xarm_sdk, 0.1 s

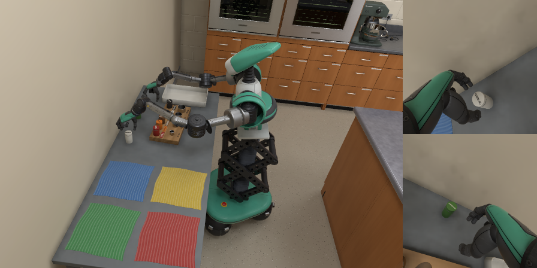R 644 -87 128, 0 4 -100, 98 -20 -1, 57, tips 15 11 124, 24 82 126, 7 83 125, -10 40 66, -21 39 59. L 717 217 106, 0 0 -100, -100 -5 0, 58, tips 15 -10 125, 24 -84 125, 6 -83 125, -10 -40 66, -22 -39 59. Base. Camera 235 1560 1190, 3 -78 -62, -99 -9 7
right.set_servo_cartesian([643.8, -87.4, 128.4, -179.4, -2.4, 78.3])
right.set_gripper_position(502)
right.move_thumb(15.0, 11.0, 124.4)
right.move_index(23.9, 82.3, 125.7)
right.move_middle(6.7, 83.1, 125.3)
right.move_ring(-9.9, 39.8, 66.2)
right.move_little(-21.4, 38.7, 59.2)
left.set_servo_cartesian([716.7, 217.1, 106.5, 180.0, 0.3, -87.0])
left.set_gripper_position(515)
left.move_thumb(15.1, -10.2, 124.6)
left.move_index(23.9, -83.5, 125.2)
left.move_middle(6.3, -83.3, 125.5)
left.move_ring(-10.0, -40.3, 65.7)
left.move_little(-21.6, -38.9, 59.4)
base.move(0.0, 0.0, 0.0)

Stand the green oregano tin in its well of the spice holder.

right.set_servo_cartesian([676.7, -65.5, 128.0, -179.7, -3.4, 76.3])
right.set_gripper_position(505)
right.move_thumb(15.2, 10.7, 124.5)
right.move_index(23.9, 82.5, 125.7)
right.move_middle(6.7, 83.3, 125.4)
right.move_ring(-9.9, 39.8, 66.4)
right.move_little(-20.8, 39.0, 58.9)
left.set_servo_cartesian([716.7, 217.2, 106.3, 179.9, 0.2, -87.0])
left.set_gripper_position(518)
left.move_thumb(15.1, -10.4, 124.6)
left.move_index(23.8, -83.2, 125.2)
left.move_middle(6.2, -83.4, 125.5)
left.move_ring(-10.1, -40.3, 65.5)
left.move_little(-20.8, -39.1, 58.9)
